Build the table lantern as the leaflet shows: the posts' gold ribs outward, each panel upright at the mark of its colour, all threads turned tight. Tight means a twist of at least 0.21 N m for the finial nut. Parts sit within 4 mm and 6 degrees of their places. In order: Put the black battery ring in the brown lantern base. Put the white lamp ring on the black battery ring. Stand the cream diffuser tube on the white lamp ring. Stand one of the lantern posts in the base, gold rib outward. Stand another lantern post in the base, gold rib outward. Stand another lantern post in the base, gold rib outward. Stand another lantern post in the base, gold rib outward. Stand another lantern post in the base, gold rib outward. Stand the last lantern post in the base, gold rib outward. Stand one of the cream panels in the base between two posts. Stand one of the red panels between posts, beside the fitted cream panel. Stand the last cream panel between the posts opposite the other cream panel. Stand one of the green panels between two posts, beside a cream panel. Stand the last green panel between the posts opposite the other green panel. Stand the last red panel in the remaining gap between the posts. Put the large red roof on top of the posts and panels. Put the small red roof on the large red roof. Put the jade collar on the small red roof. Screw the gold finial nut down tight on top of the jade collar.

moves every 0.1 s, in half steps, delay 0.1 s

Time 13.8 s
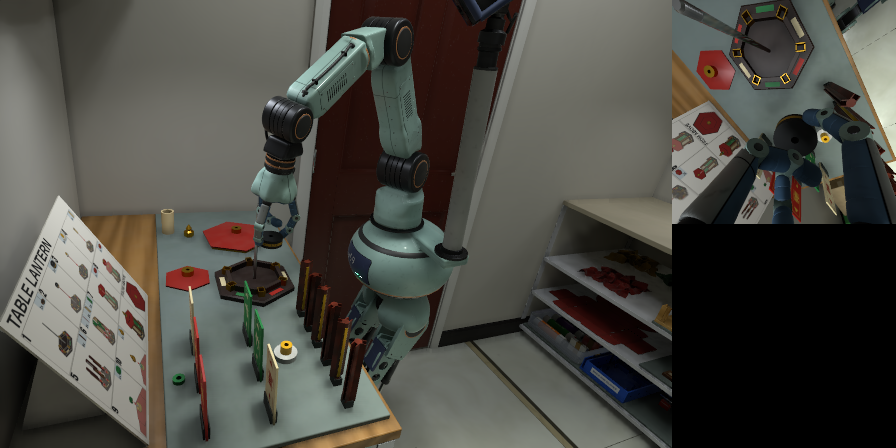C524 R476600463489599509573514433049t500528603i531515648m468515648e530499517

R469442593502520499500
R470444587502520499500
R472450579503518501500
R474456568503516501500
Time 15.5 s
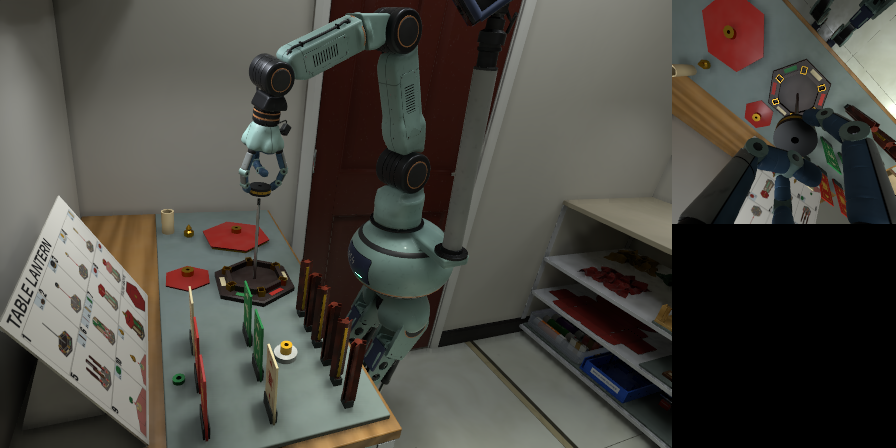C524 R466586494492599512555514418049t500528603i531515648m468515648e536492534

R500526500497500499500
R499524503489500493500
R498522504479500485500
R496518505471500480500
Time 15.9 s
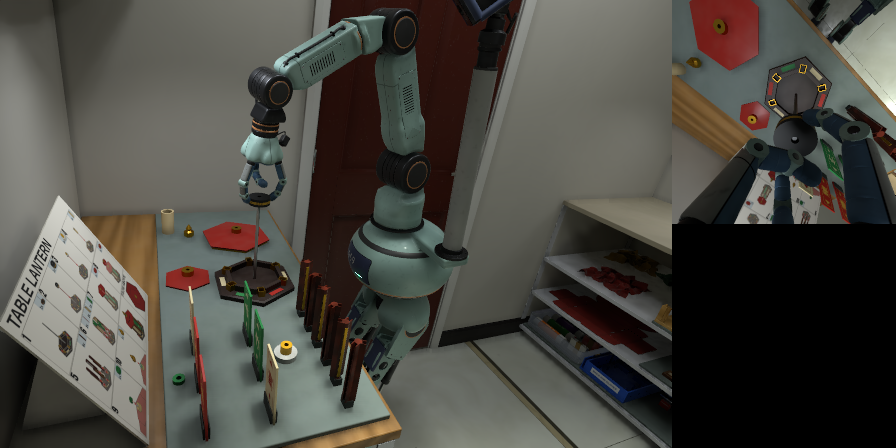C524 R466592493494600508555510417049t500528603i531515648m468515648e534493534

R495514508465500477500
R495512508461500475500
R497514507461500475500
R497514507464500476500
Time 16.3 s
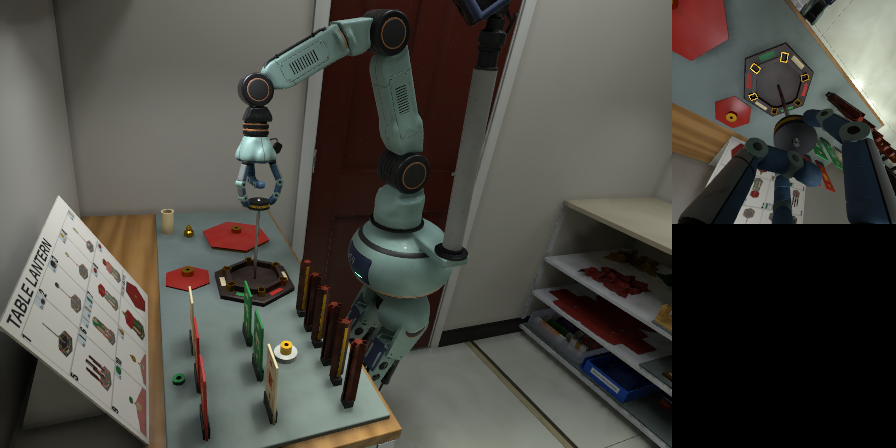C524 R466596494512598482554479418049t500528603i531515648m468515648e529494536

R498518504464500476500
R498534504468500480500
R498554504476500484500
R498576501487500491500
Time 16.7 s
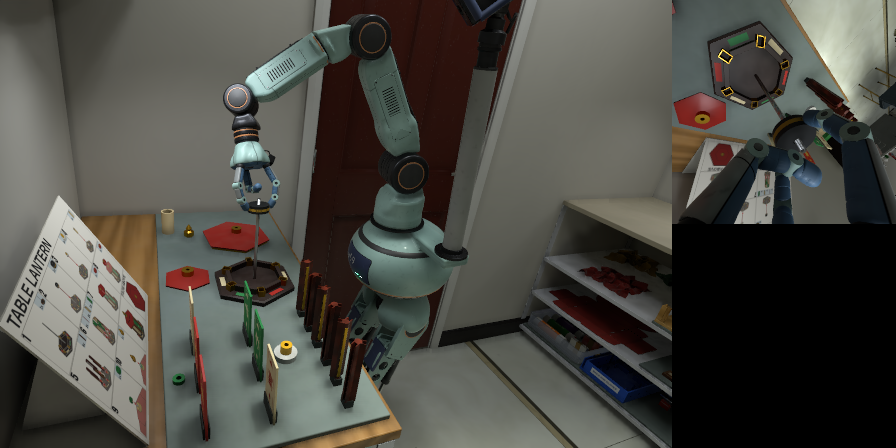C524 R466600494528586457547449428049t500528603i530516648m468515648e519499538

R500592500
R501596502
R501598502
R500594500
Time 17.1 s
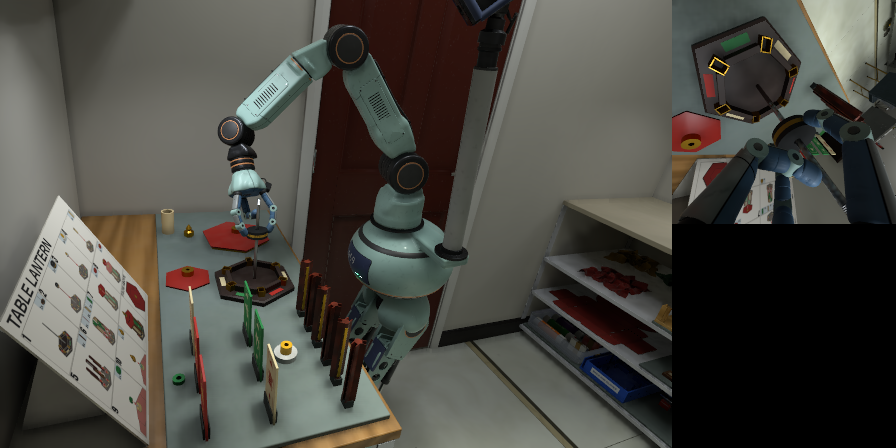C524 R466619494532582453545443431049t500528603i530516648m468515648e506507537

R500586500
R501574502
R501554502
R501540502
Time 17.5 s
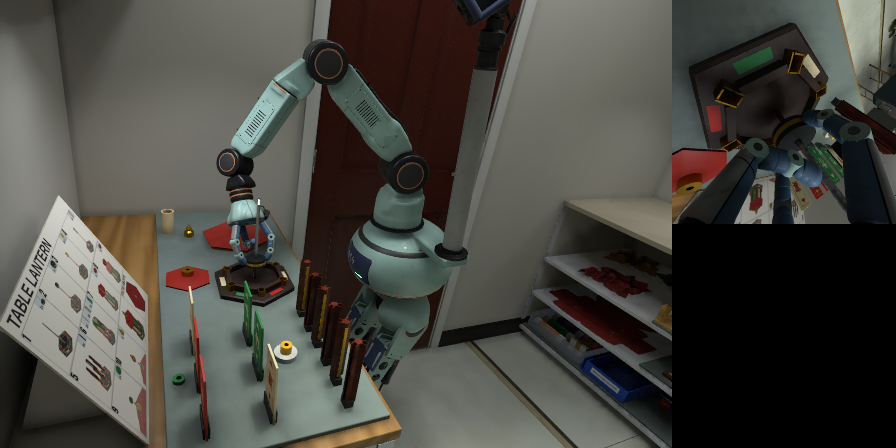C524 R466638494532582453545443431049t500528603i531516648m468515648e496516534

R500532500
R500524500
R500514500
R501508502
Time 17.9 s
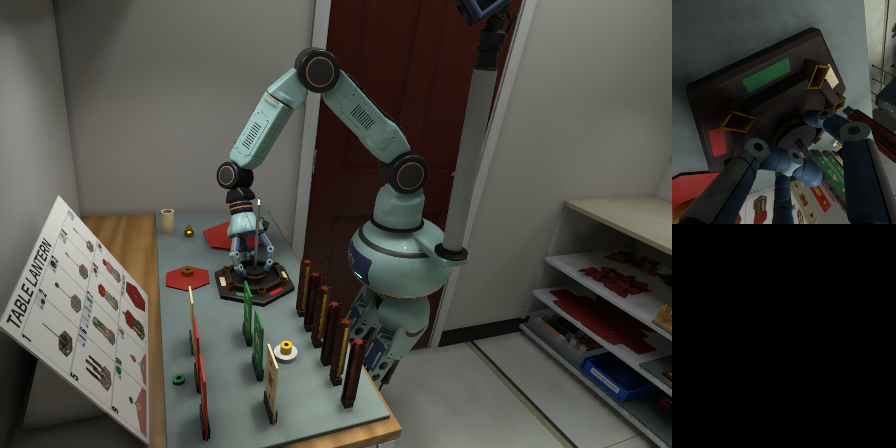C524 R466646494531582453545443431049t500528603i530516648m468515648e492521533

hold
hold
hold
Ri508505500m492504500
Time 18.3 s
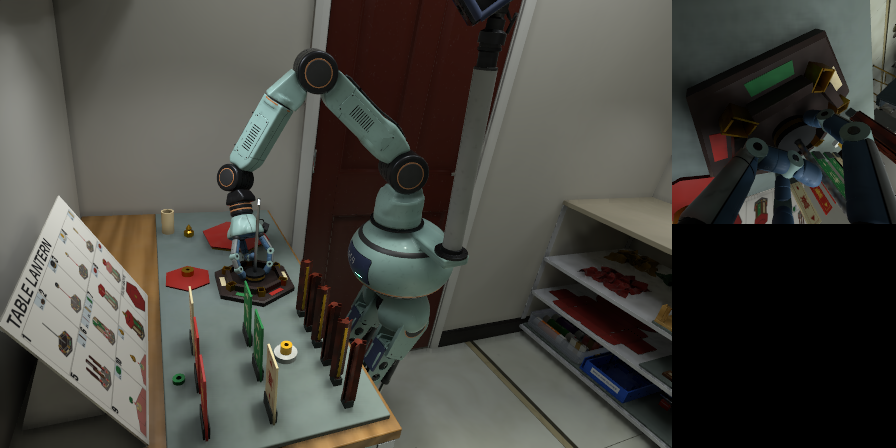C524 R466647494531582453545443431049t500528603i530516648m468515648e491521533

Ri509505500m491505500
Ri509505500m491505500
Ri507504500m494504500
Ri502502499m499502499
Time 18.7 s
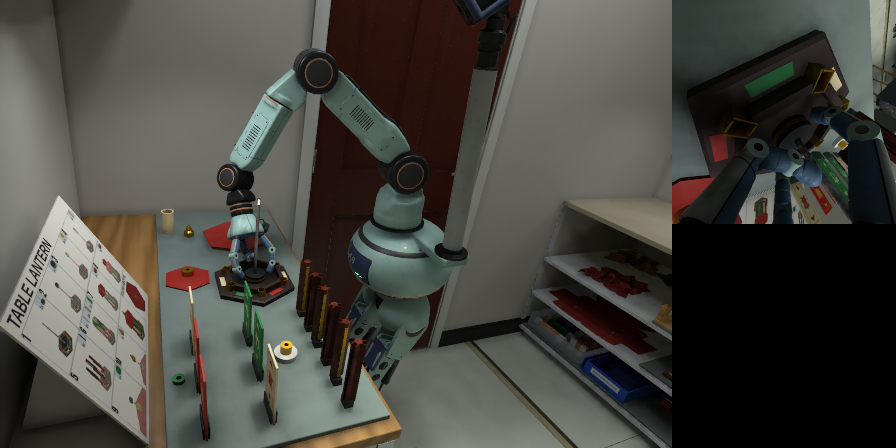C524 R466647494531582453545443431062t500528603i539521648m460520648e491521533

Ri500501499m502501499
Rm502501499
hold
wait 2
R494482506
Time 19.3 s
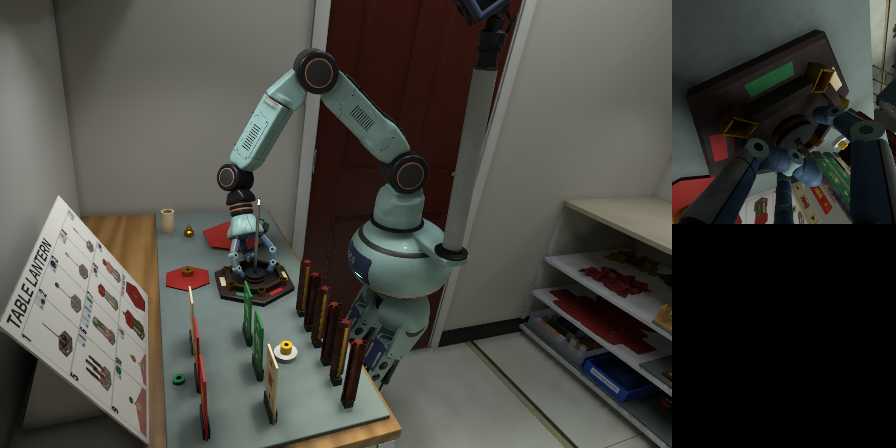C524 R466647494531582453545443431063t500528603i539522647m461522647e491521533

R490462514
R481446531
R473432543
R478416533
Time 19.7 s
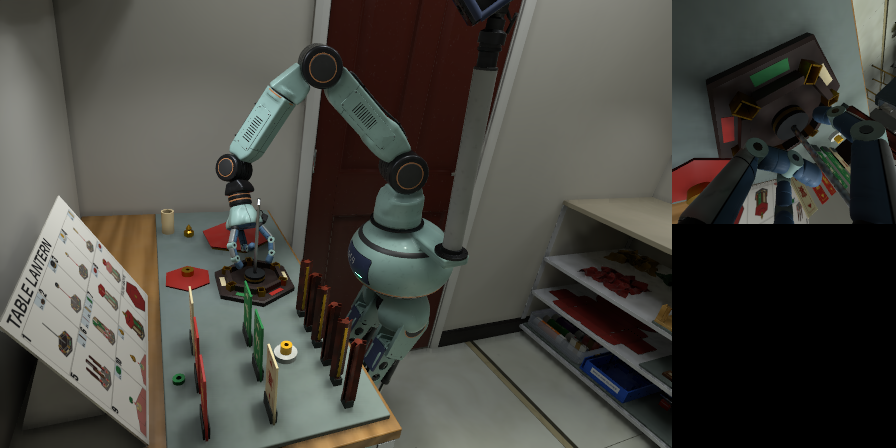C524 R463639497531583453545443431063t500528603i539522647m461522647e494517536

R488404515
R497396502500498500500
R503396493500496500500
R510400478504490502500
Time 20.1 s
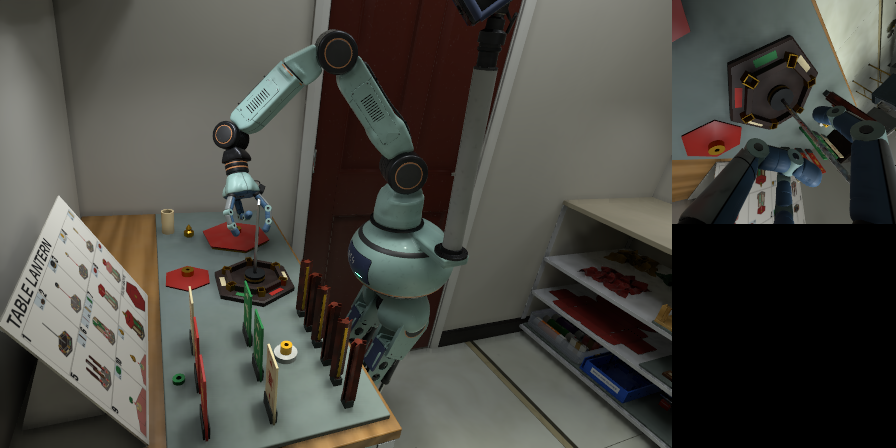C524 R460619502531583453546444431063t500528603i539522647m461522647e504508540

R515408460505484504500
R525422437509476506500
R531444422511470510500
R535472409511466514500
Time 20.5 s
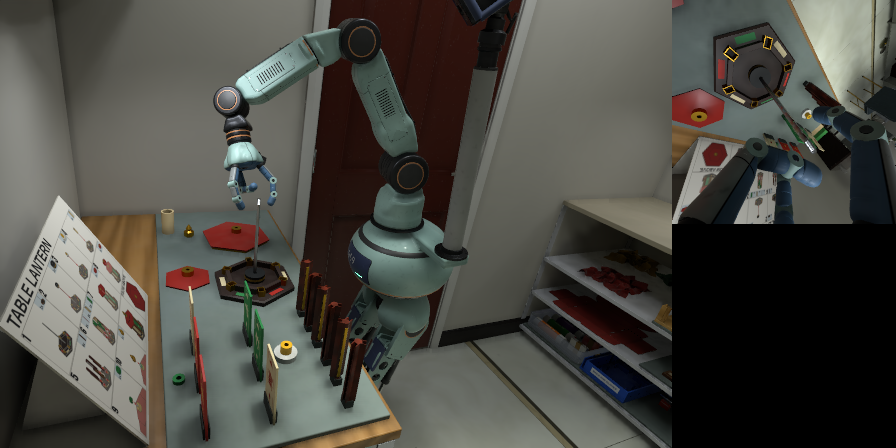C524 R464599494532586460556449435063t500528603i539522647m461522647e516500537

R539500405511464517500
R539522405509464518500
R537540408507466519500
R535550412506466517500
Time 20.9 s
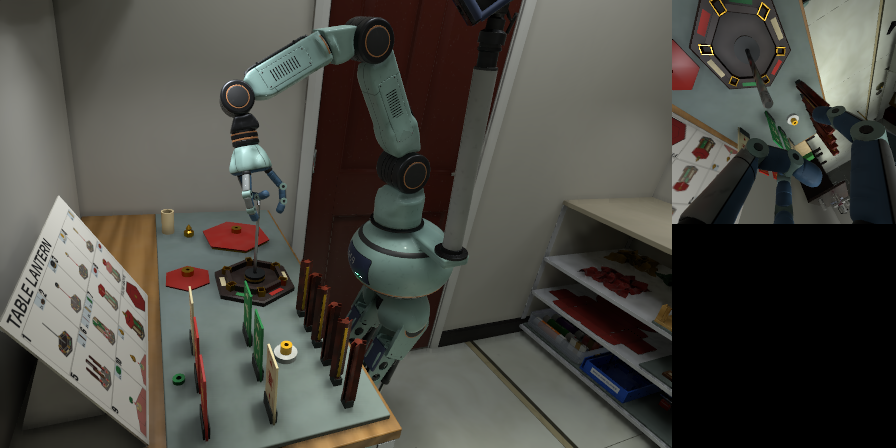C524 R472597474530593477577463449063t500528603i539522647m461522647e520500528

R535554417504468518500
R535556417504468518500
R538558417504468518500
R537558416504468518500
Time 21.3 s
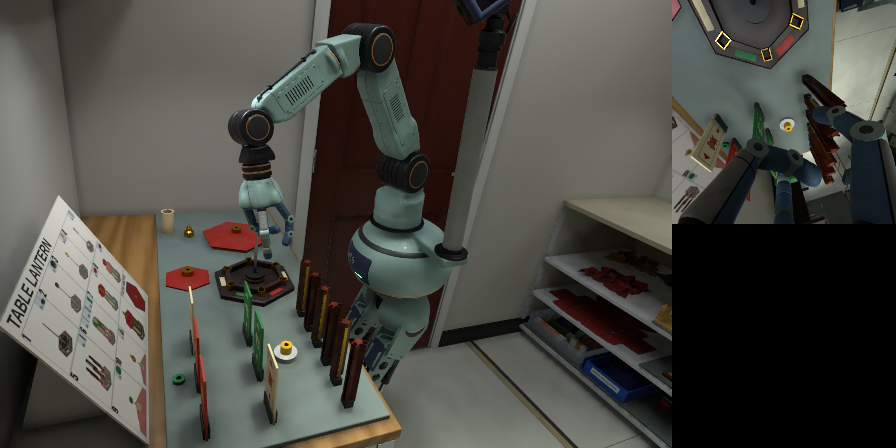C524 R479609456521597488592476469063t500528603i539522647m461522647e520505515

R535556417504468518500
R536558418504468518500
R536556421503470517500
R529550433504474514500
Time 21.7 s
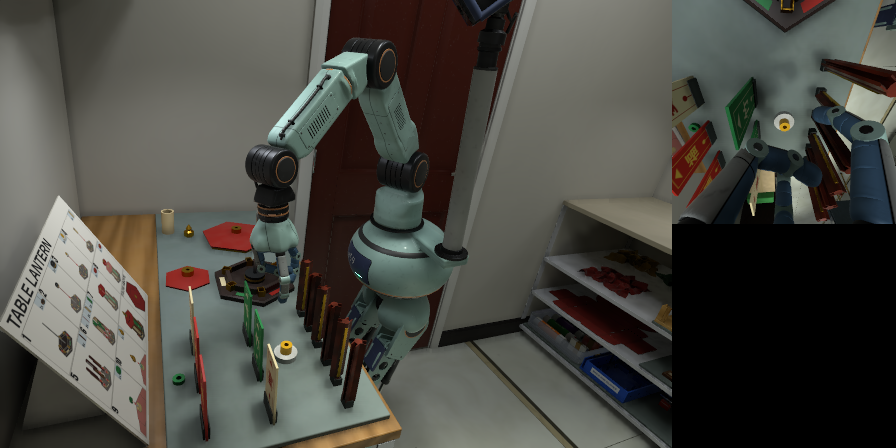C524 R487622437509600497599491493063t500528603i539522647m461522647e522512500

R524544447503480512500
R513536468501488509500
R506530487
R502524496498498501500
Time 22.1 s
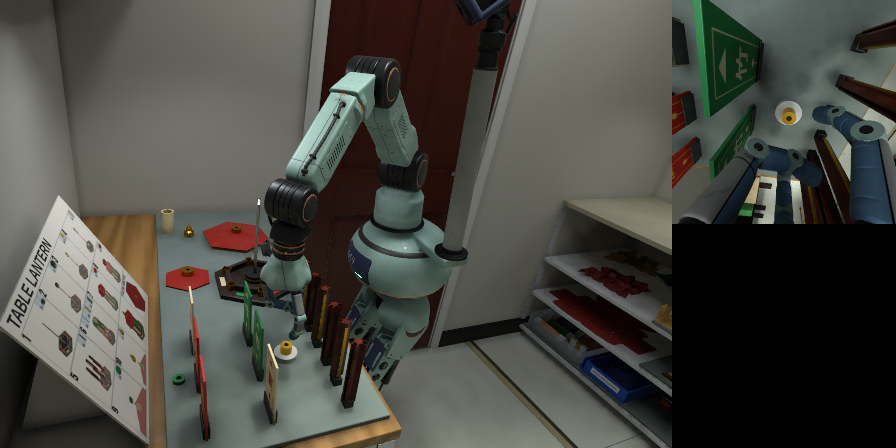C524 R492632426501600501600499509063t500528603i539522647m461522647e524520490

R502514499
R500506500
hold
hold
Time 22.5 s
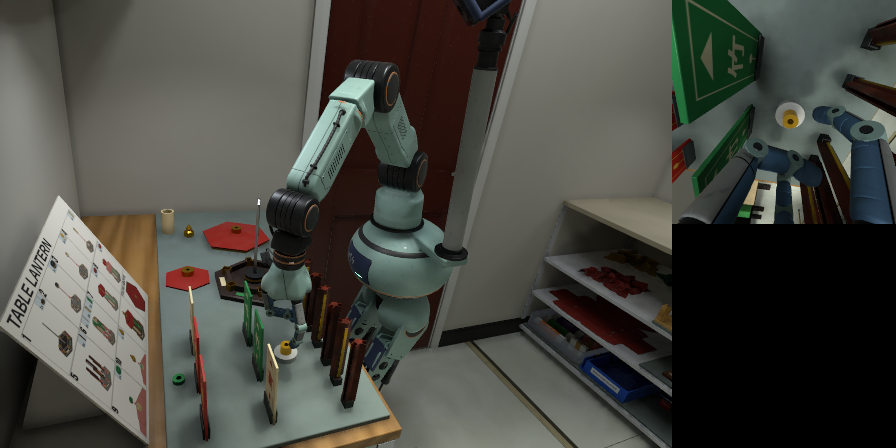C524 R492636425500600500600500510063t500528603i539522647m461522647e523522488

R500512500
R500524500
R500532500
R499530498
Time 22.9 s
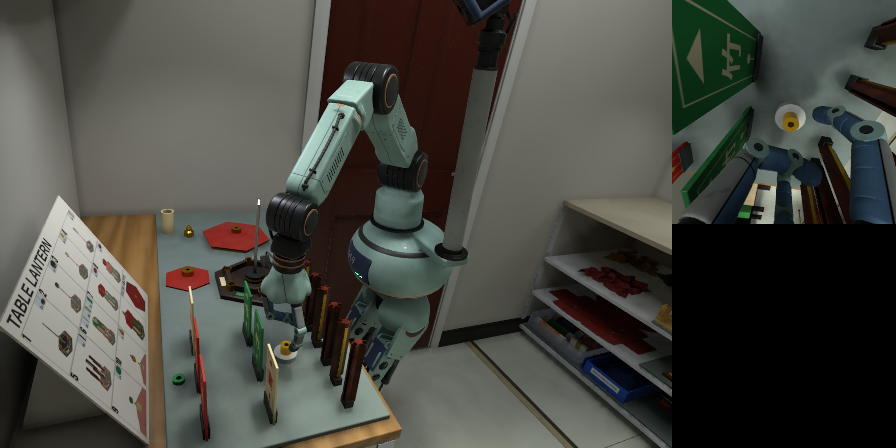C524 R492638425500600500600500509063t500528603i539522647m461522647e523523487

R500526500
R500520500
R500516500
R500510500
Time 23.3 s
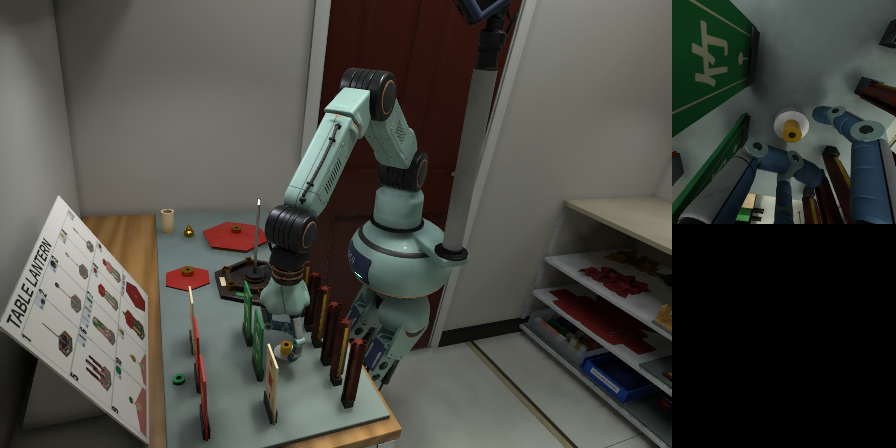C524 R492644425500600500600500509063t500528603i539522647m461522647e522526485

R500506500
hold
hold
hold
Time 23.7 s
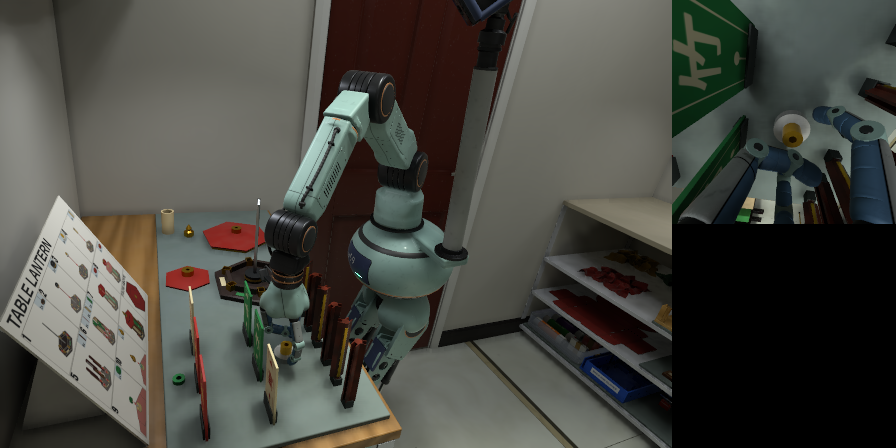C524 R492646425500600500600500509063t500528603i539522647m461522647e521527485

Ri492496500m508496500
Ri495498502m505498502
Ri495498502m505498502
Ri495497502m505497502
Ri495497502m505497502
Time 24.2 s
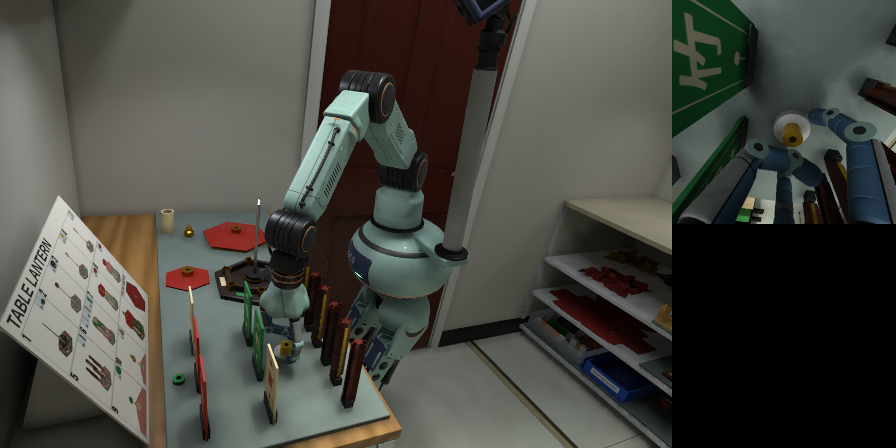C524 R492646425500600500600500509056t500528603i535520649m466520648e521527485

Ri495497502m505497502
Ri494497501m506496501
Ri492496500m507496500
Ri491495499m508495499
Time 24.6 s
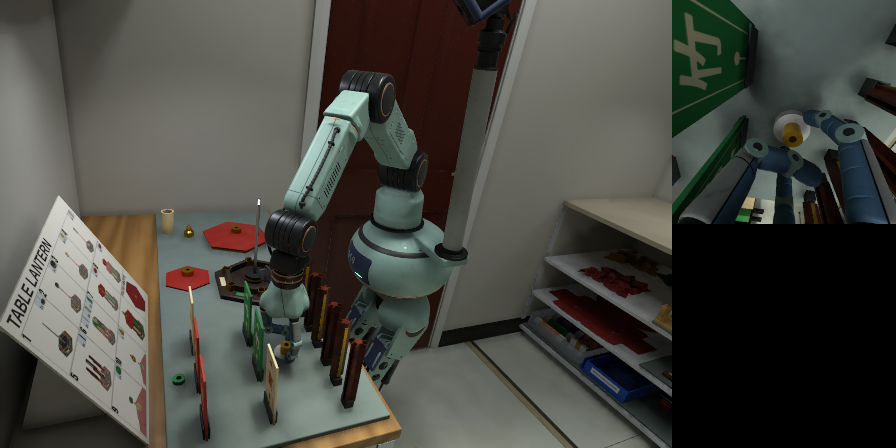C524 R492646425500600500600500509047t500528603i529517651m471517651e521527485

Ri491495499m509495499
Ri491495498m508495498
Ri491495498m508495498
Ri491495498m509495498
